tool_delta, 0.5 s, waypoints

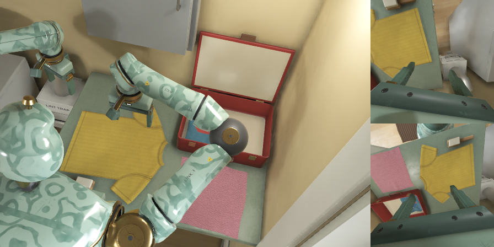R -86 827 593, 1 100 4, -97 0 23, 87. L -341 889 765, 0 100 0, -82 0 57, 85. Base. Camera 1114, 7 81 58, 100 -8 0

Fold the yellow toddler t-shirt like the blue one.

R424513544500494497488 L482491527501499537487
